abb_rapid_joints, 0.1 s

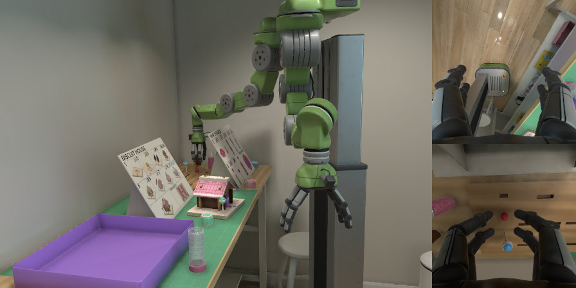R joints 57 26 40 20 147 104 20, 374 -655 95, 0 0 -100, 34 94 0, 36, tips 18 -26 147, 18 26 147, -18 26 146, -18 -26 146. L joints 80 -43 74 79 126 140 -134, 133 492 157, 0 0 -100, 100 1 0, 126, tips 18 74 147, 18 -74 147, -18 -74 147, -18 74 147. Torso joints 806. Base. Camera 428 1319 496, -7 -98 -16, -100 8 -3
T_ROB_R: MoveAbsJ [57.2,25.9,39.9,20.2,147.2,103.9,20.2], vmax, fine, tool0;
T_ROB_R: g_MoveTo 35.7;
T_ROB_R: Set_thumb [18.4,-25.9,146.7];
T_ROB_R: Set_index [18.4,25.7,146.5];
T_ROB_R: Set_middle [-18.4,25.9,146.4];
T_ROB_R: Set_ring [-18.4,-26.1,146.1];
T_ROB_L: MoveAbsJ [80.2,-43.4,73.6,78.7,126.0,140.3,-133.9], vmax, fine, tool0;
T_ROB_L: g_MoveTo 126.1;
T_ROB_L: Set_thumb [18.4,74.0,146.6];
T_ROB_L: Set_index [18.4,-74.1,146.5];
T_ROB_L: Set_middle [-18.4,-74.1,146.5];
T_ROB_L: Set_ring [-18.4,74.1,146.5];
Set_torso [806.4];
Set_base [0.0,0.0,0.0];

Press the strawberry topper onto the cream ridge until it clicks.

T_ROB_R: MoveAbsJ [57.5,26.7,36.7,20.5,148.9,100.7,20.9], vmax, fine, tool0;
T_ROB_R: g_MoveTo 24.1;
T_ROB_R: Set_thumb [18.4,-22.9,146.7];
T_ROB_R: Set_index [18.4,22.7,146.5];
T_ROB_R: Set_middle [-18.4,22.9,146.4];
T_ROB_R: Set_ring [-18.4,-24.1,146.1];
